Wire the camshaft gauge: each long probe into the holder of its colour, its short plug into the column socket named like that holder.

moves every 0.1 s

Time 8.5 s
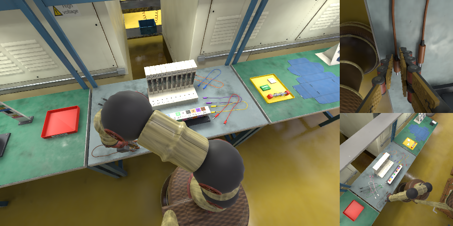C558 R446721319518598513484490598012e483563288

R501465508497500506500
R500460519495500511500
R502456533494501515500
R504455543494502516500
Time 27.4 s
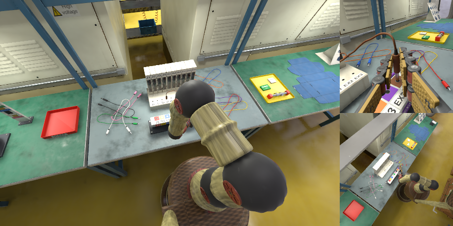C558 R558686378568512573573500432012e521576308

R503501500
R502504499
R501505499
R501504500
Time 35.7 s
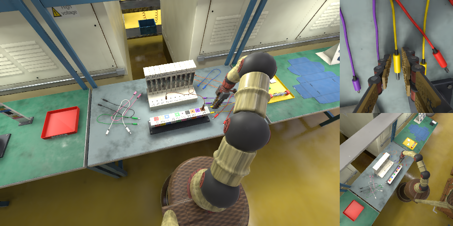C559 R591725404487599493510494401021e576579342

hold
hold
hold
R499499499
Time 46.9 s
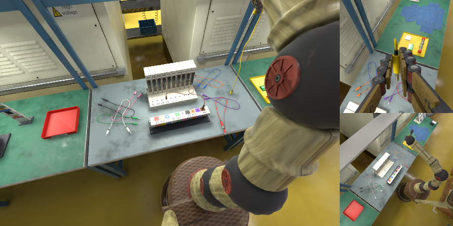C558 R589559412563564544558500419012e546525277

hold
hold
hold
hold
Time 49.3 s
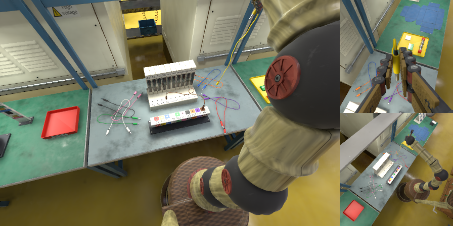C558 R589559412563564544558500419012e546525277

hold
hold
hold
hold
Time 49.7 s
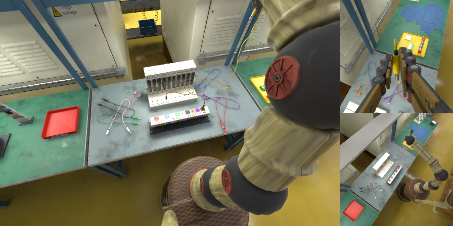C558 R589559412563564544558500419012e546525277

hold
hold
hold
hold
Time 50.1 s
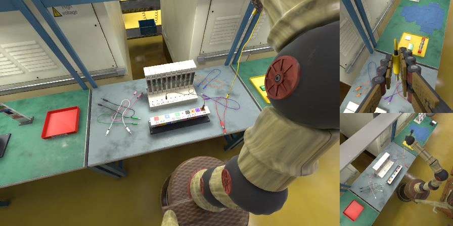C558 R589559412563564544558500419012e546525277

hold
hold
hold
hold
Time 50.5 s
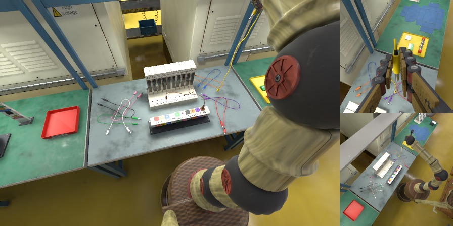C558 R589559412563564544558500419012e546525277

hold
hold
hold
hold
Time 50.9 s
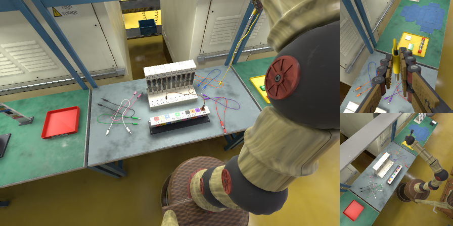C558 R589559412563564544558500419012e546525277

hold
hold
R501501487499503502500
R502506476497505505500
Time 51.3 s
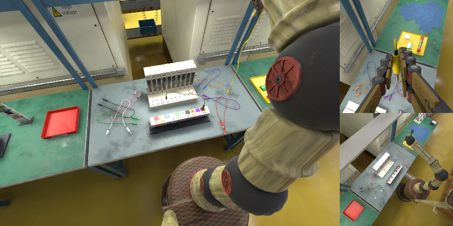C558 R590560409562566542556500417012e546525276

R503512468495507508500
R502518469494508510500
R501523479494508511500
R499524489493507512500
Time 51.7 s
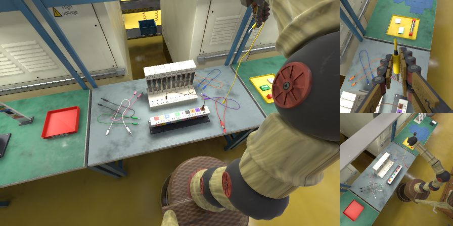C558 R590568400556576531548501412012e547524274

R499519497492507514500
R498513499491507517500
R498508499491507521500
R498506498490506524500
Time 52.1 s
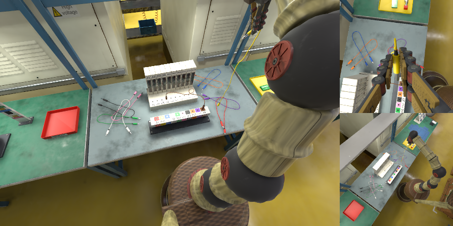C558 R589573399541590518540500408012e549526283

R498505498490505525500
R498505498490503525500
R497506498492502521500
R497506497494500516500
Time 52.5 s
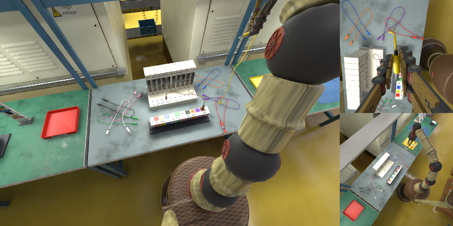C559 R587577399507600503535500406012e556530296

R496508496496499510500
R495510495497499507500
R494516496498499505500
R492522496499499504500
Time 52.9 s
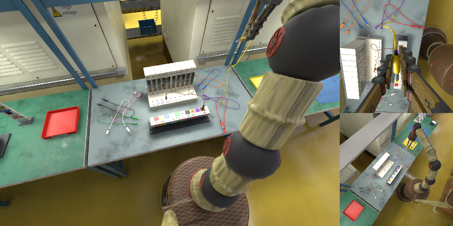C558 R586582398497600499536500407012e559532300

R488529496499499503500
R483533494499498502500
R478535493
R473537491500498499500
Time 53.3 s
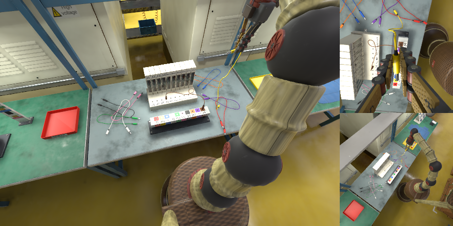C558 R579597396495600497538500408012e557531297

R465536489501497498500
R458534488502496497500
R451531487502497497500
R447529485502497496500
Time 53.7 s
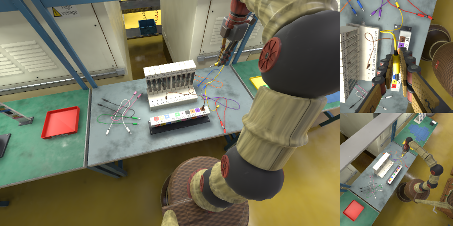C558 R564610392499600499542500409012e551529290

R445529485503497494500
R445530485504496493500
R446531485505496493500
R446530485505496492500
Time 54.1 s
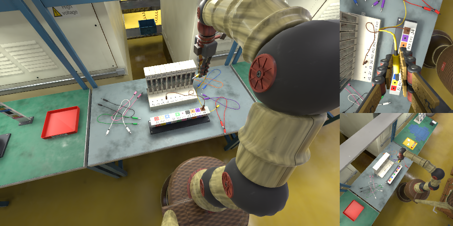C558 R543623387509600504546499411012e545528283

R447531487506495490500
R447533488507495488500
R448534489508495487500
R448533489510494486500
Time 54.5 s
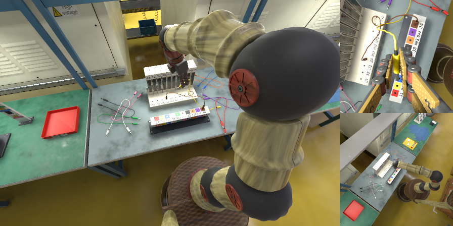C558 R519638382528595516553499415012e538530282

R448532489511494484500
R447531489512494483500
R446531490514494482500
R447531490515493480500
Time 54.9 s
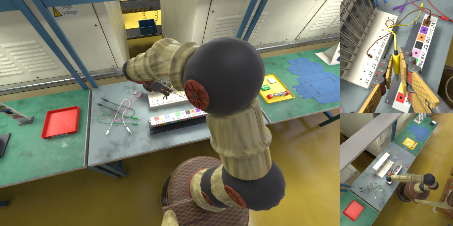C558 R500650378546582533559499419012e523535287

R451531485517493479500
R460533479519493478500
R484536469521492477500
R506539464522492477500
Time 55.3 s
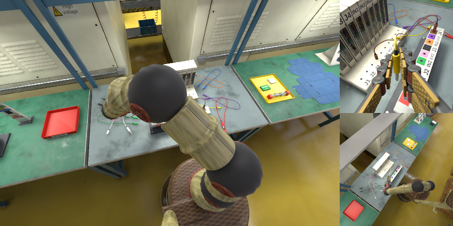C558 R485666368565548559568499426012e500549291

R518542469521492479500
R516543481518494482500
R509537492514496487500
R503526497509498491500
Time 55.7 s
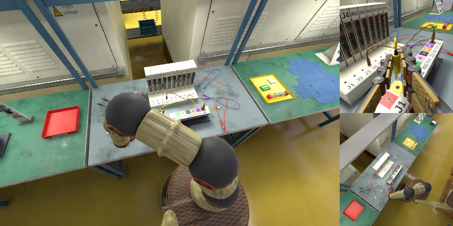C558 R489682362567516572573499432012e480571293

R502512498505498496500
Re498512500
R503498498
hold
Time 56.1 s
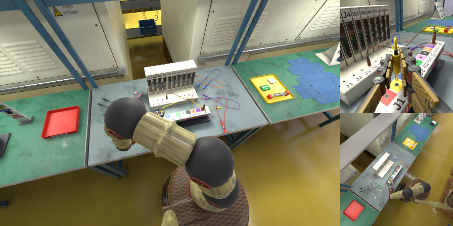C558 R489684361566513574574500433012e477577294

hold
hold
hold
R502498501
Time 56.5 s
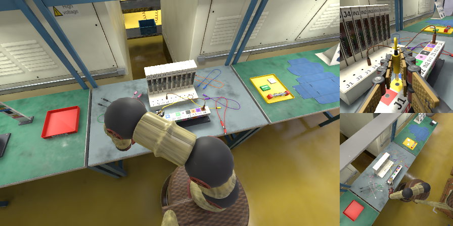C558 R489684362567513573574500433012e477577294

hold
R501499501
hold
hold
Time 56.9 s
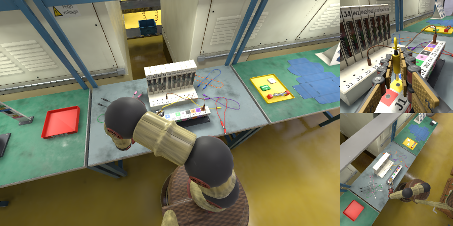C558 R489684362567513573574500433012e477577294

hold
R502501498500500499500
R502505497
R502506498
R501505499
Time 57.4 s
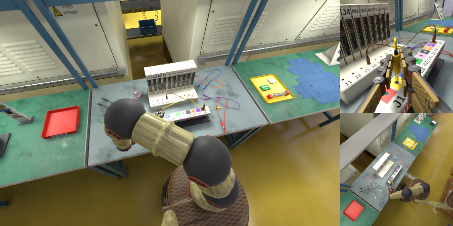C558 R489686362567512573574499433012e476579294

R501505500
R501507499
R502507499
R502507499
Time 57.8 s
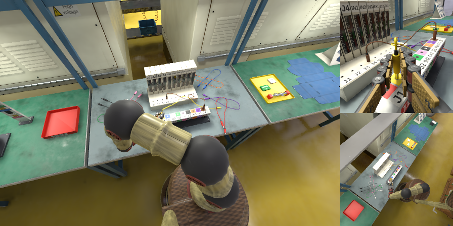C558 R489689362567512574574499433012e475582295

R502508499
R502510499
R502509499
R502510499
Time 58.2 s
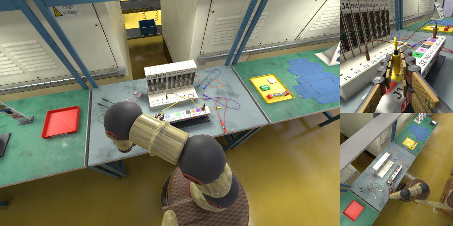C558 R489691362567511574574499433012e473585296

R503512500
R503513500
hold
hold
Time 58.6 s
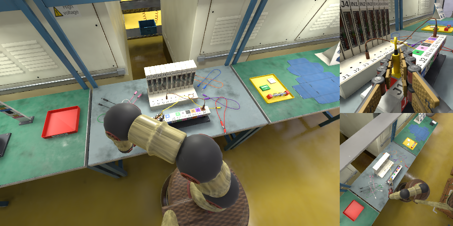C558 R489693363567510574574499433012e471587298

hold
R503502500
R503498500
R503497500
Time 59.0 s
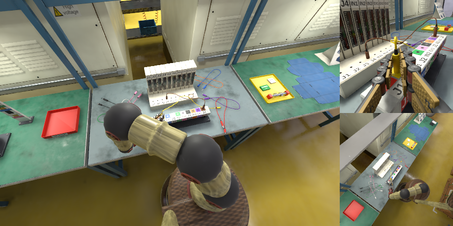C558 R489693362567511574574499433012e472586297

hold
hold
R502498499500500500511
hold
hold
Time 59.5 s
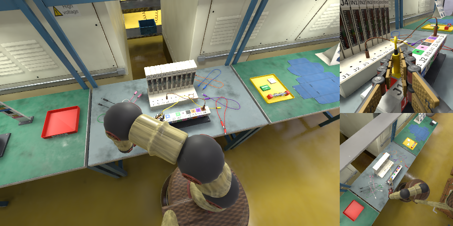C558 R489693362567512574574499433012e473585296

R502497498
R498493495
R493487490
R490477488
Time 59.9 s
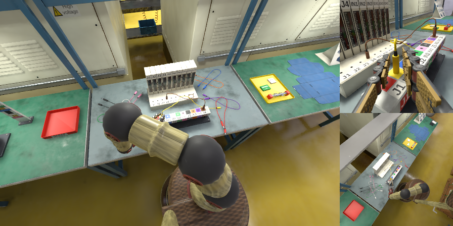C558 R488691360567512573574499433023e473584294

R491468489500502501516
R495467492497508504500
R499470494493516508500
R504471496491523512500
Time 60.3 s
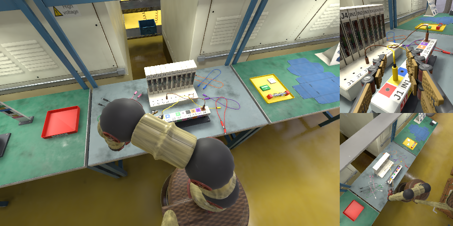C558 R485679357573519566567499426040e477573291

R508470498491527515500
R514471500493529517500
R519473502494529518500
R524476504497529518500
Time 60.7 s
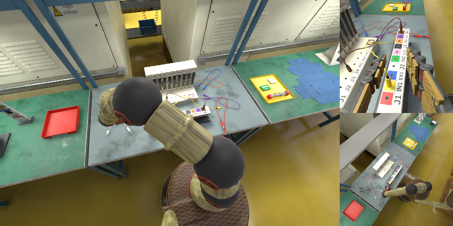C558 R490669356585542532535502406039e489560296

R527478506499529519500
R531480508501529519500
R533482510503528518500
R536485511505528517500
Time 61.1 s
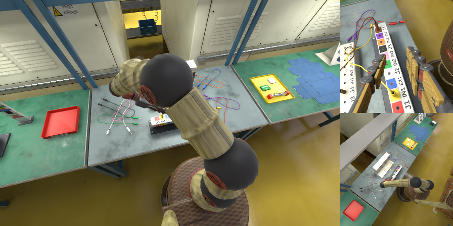C558 R501661359577564499494506400039e505550301

R538487512506528517500
R540489514508528516500
R542491516509529515500
R544493516510529514500
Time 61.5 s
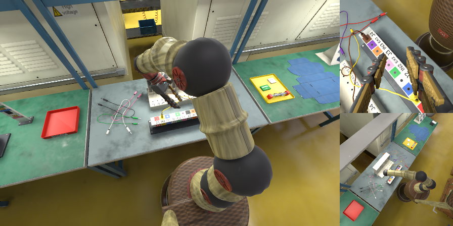C558 R516657365555581480454510412039e521544302

R545495517511528513500e536494498
R545497517513528512500e534496496
R546499518513529510500
R546500519514529509500
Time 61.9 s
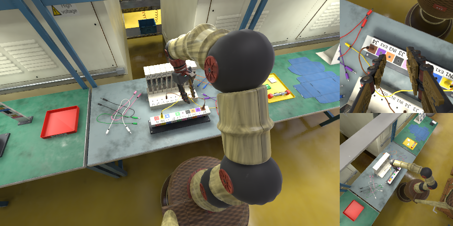C558 R533655372530592477421511440039e536540300

R546504518514529508500
R546507518514529506500
R545509518514530505500
R544512518514530504500
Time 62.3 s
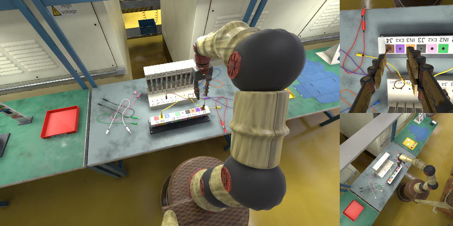C558 R551658380512598486402509480039e545539299

R542514517514530503500
R540517516513530502500
R538519515513531501500
R537522515512532499500
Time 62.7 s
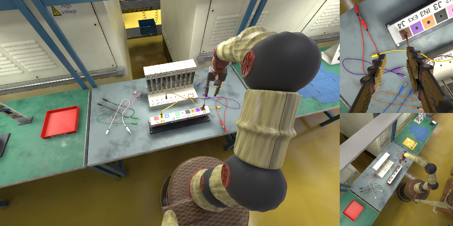C558 R568665388505600500403505525039e552541300

R534526513512532499500
R531529513511532499500
R529532511510532498500
R526536510509532498500
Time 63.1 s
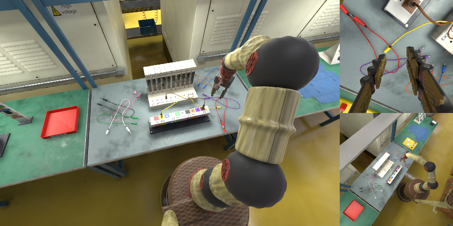C558 R581677394509599511424499565039e557545304

R522540508508532498500
R519544507506532499500
R516547506505532499500
R512548505504531499500
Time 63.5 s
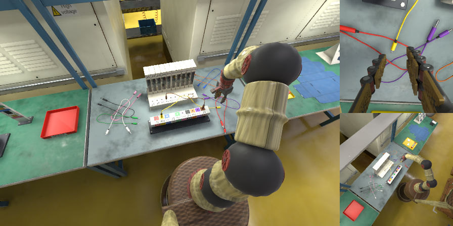C558 R590695397516598514461493592039e561555314

R508545503503527500500
R504536501502521500500
R502525500501514500500
R499512500501507500500
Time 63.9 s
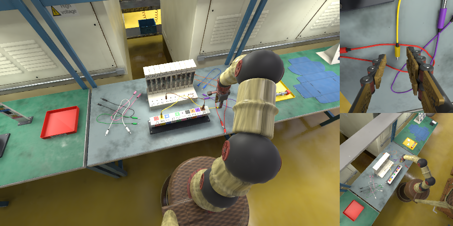C559 R593710398519598510492491599039e563565322

hold
R498499498
hold
hold
